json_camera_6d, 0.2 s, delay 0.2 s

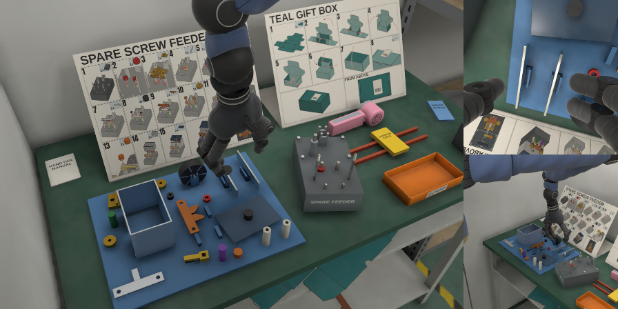R 16 5 894, 7 61 79, -84 46 -28, 68, tips 0 -52 177, 15 38 168, -15 40 170. Base. Camera 734, 0 -73 -69
{"arm": {"position": [0.016, 0.005, 0.894], "rotation": [0.532, 0.648, -0.545, -0.844, 0.457, -0.281], "gripper": 0.068, "thumb": [0.000, -0.052, 0.177], "index": [0.015, 0.038, 0.168], "middle": [-0.015, 0.040, 0.170]}, "base": [0.000, 0.000, 0.000]}

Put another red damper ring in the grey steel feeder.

{"arm": {"position": [0.009, 0.004, 0.890], "rotation": [0.853, 0.364, -0.374, -0.511, 0.726, -0.460], "gripper": 0.035, "thumb": [0.000, -0.032, 0.158], "index": [0.015, 0.024, 0.160], "middle": [-0.015, 0.025, 0.160]}, "base": [0.000, 0.000, 0.000]}
